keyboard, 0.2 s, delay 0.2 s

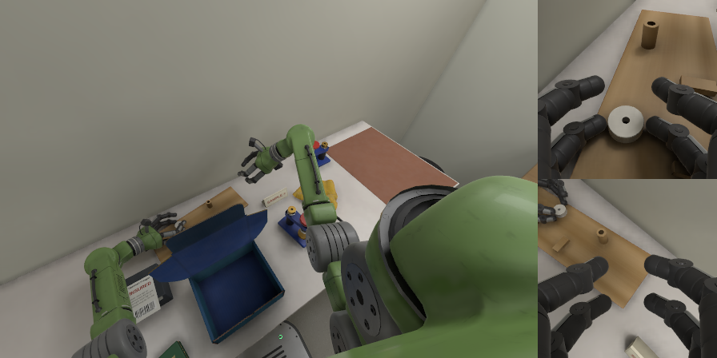R -82 580 518, -69 71 14, 20 0 98, 28, tips 18 -22 147, 18 22 146, -18 22 147, -18 -22 147. L -355 751 403, 53 41 74, 82 0 -58, 37, tips 18 27 147, 18 -26 147, -18 -26 146, -18 25 146. Base. Head -27 50. Camera 1648, 0 77 64, 100 0 0

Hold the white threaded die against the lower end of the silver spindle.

L> d2 f2 s1 x7 thumb 0 -5 -1 index 0 5 -1 middle 0 4 -1 ring 0 -5 -1
